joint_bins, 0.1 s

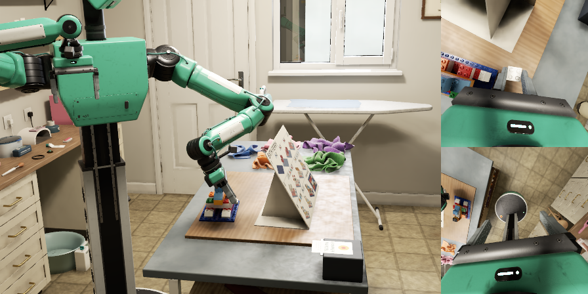R joints 111 41 -84 126 -65 96 -93, 404 -131 1347, 0 0 -100, 0 -100 0, 110. L joints 43 52 -74 115 33 -101 -50, 487 338 965, 19 46 -87, 94 -35 1, 31. Torso joints 832. Base. Camera 1979 -308 1604, -89 36 -27, 39 92 -3

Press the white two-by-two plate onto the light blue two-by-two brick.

128 128 128 128 128 128 128 255 123 139 126 146 123 128 130 49 128 128 128 128
